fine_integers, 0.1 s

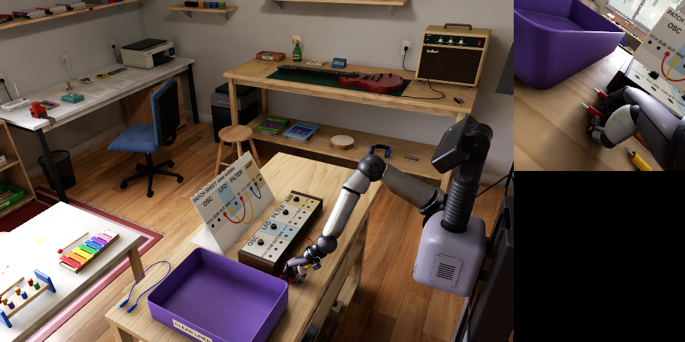R 504 104 -4, 0 34 -94, 100 -2 0, 0, tips 15 29 89, 16 47 90, 5 37 60, -9 34 53. Base. Camera 143 1022 1068, 40 -76 -52, -90 -44 -4
50445,10447,-388,-20460,-20138,-3583,0,1494,2912,8880,1611,4672,9005,519,3656,5975,-862,3368,5324,0,0,0

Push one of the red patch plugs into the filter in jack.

50450,10445,-494,-20456,-20135,-3574,33,1804,5275,7305,2082,2498,7347,519,3656,5675,-862,3368,5124,0,0,0
